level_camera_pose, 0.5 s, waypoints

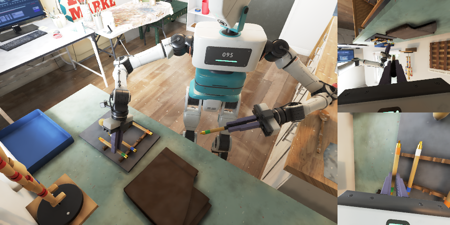R -249 723 457, -22 91 -35, 52 41 75, 13. L 243 587 471, -98 18 -12, 15 11 -98, 14. Base. Camera 1612, -1 73 69, 100 1 0
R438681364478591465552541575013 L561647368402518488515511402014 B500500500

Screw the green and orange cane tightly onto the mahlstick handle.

R460666362498590456530542585008 L582643369405519475531566432000
